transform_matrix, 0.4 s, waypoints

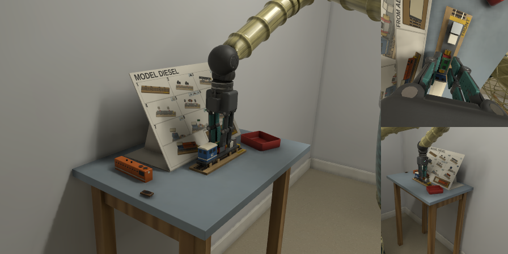R 576 -257 73, 0 0 -100, -98 21 0, 25. Camera 268 616 395, 40 -86 -30, -90 -43 1
matrix: -0.211 -0.977 -0.001 0.576 -0.977 0.211 -0.005 -0.257 0.005 0.000 -1.000 0.073; gripper: 0.025

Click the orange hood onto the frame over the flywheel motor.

matrix: -0.318 -0.948 -0.004 0.593 -0.948 0.318 -0.010 -0.219 0.010 0.001 -1.000 0.105
